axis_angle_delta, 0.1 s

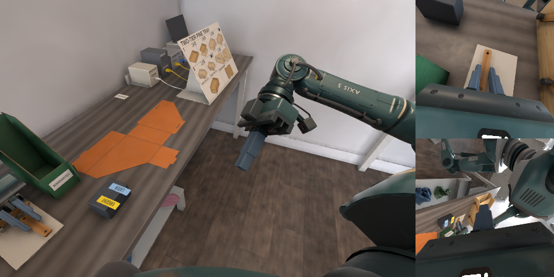R 295 -187 227, -48 73 -50, -77 -7 64, 0. L 484 286 21, -50 -48 -73, -70 72 0, 18. Base. Head -23 42. Camera 106 -33 497, 68 -30 -67, -40 -92 0

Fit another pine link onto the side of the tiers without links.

left position: 0.0 0.0 1.4; gripper: 0.0
base: 0.0 0.0 0.0
